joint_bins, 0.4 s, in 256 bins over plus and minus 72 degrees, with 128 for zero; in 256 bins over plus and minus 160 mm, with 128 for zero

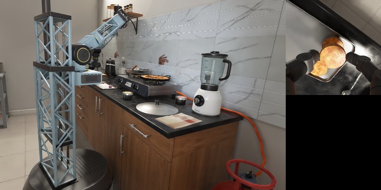R joints -6 51 61 112 -57 53 -13, 447 470 888, 0 2 -100, -34 94 2, 49, tips 0 -38 176, 30 115 166, 0 34 178, -30 114 166. Torso joints 481. Base. Camera -464 -1168 1157, 68 69 -23, 72 -69 7

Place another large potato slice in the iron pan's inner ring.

144 112 144 132 146 135 130 56 128 128 128 128 128 127 128 128 128 128 120 132 128 128 128 128
